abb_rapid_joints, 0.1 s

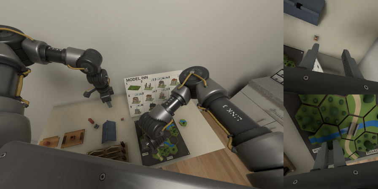R joints 84 -13 -121 127 -69 -22 30, 250 -24 46, 0 0 -100, 29 -96 0, 11. L joints 105 40 -115 123 -71 2 111, 440 271 176, 0 0 -100, 87 50 0, 51. Torso joints 781. Base. Head 9 50. Camera 126 12 672, 63 10 -77, 16 -99 0
T_ROB_R: MoveAbsJ [84.5,-12.7,-120.5,126.9,-68.8,-21.7,30.0], vmax, fine, tool0;
T_ROB_R: g_MoveTo 11.5;
T_ROB_L: MoveAbsJ [105.4,40.1,-114.7,123.3,-71.4,2.0,111.0], vmax, fine, tool0;
T_ROB_L: g_MoveTo 50.5;
Set_torso [780.7];
Set_base [0.0,0.0,0.0];
Set_head [8.9,50.1];

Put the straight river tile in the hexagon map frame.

T_ROB_R: MoveAbsJ [83.2,-12.6,-121.4,125.6,-68.5,-22.5,29.0], vmax, fine, tool0;
T_ROB_R: g_MoveTo 0.0;
Set_base [0.2,0.0,0.0];
Set_head [8.8,50.1];
